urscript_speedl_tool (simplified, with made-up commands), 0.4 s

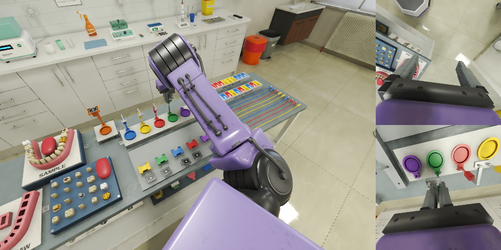R -103 524 644, -5 99 9, -86 0 -50, 12. L -533 307 -235, 0 100 0, -61 0 -80, 94. Base. Head -53 48. Camera 650, 0 75 66, 100 0 0

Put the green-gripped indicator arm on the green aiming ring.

right: speedl(in_tool([0.004, -0.001, 0.039, 0.00, 0.00, 0.00]), a=5)
right: rq_move(158)
left: speedl(in_tool([0.000, 0.000, 0.000, 0.00, 0.00, 0.00]), a=5)
left: rq_move(0)
set_base([0.000, 0.000, 0.000])
set_head([0.00, 0.00])
